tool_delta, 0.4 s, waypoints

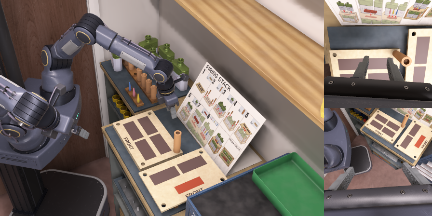R -275 861 847, 21 84 50, 93 0 -38, 110. L 53 1110 1201, 18 98 5, 37 -2 -93, 40. Base. Camera 1300, 1 67 74, 100 -1 0

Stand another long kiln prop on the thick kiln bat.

R500500500500500500500 L501355502498495520500
